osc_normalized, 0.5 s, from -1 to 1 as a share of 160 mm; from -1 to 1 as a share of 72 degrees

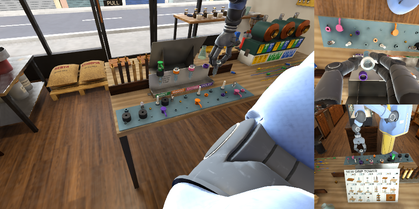R 422 -876 999, 3 4 -100, 42 91 5, 15, tips 0 -20 176, 15 17 178, -15 17 178. Base. Camera 111 -68 1374, 54 -52 -66, -70 -71 0

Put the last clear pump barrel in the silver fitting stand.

[0.461, -0.264, 0.276, 0.000, 0.000, 0.000, 1.00, 0.000, 0.000, 0.000, 0.000, 0.000, 0.000, 0.000, 0.000, 0.000, 0.000, 0.000, 0.000]
